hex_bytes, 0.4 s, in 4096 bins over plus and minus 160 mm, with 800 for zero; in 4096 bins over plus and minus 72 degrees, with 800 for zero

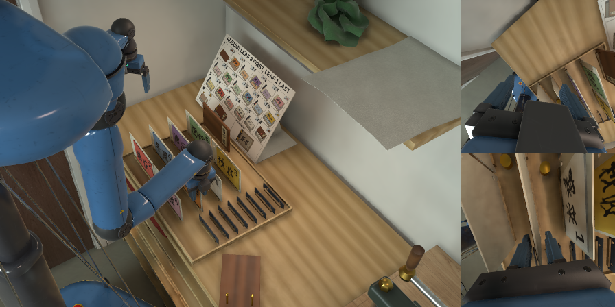R -93 1255 1047, -7 98 16, 84 -3 54, 30. L -330 1110 1406, 0 100 0, 98 0 -21, 94. Base. Camera 2136, 1 72 70, 100 -1 0

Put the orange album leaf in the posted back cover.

8018027F7800800800FFF800800800800800800000800800800
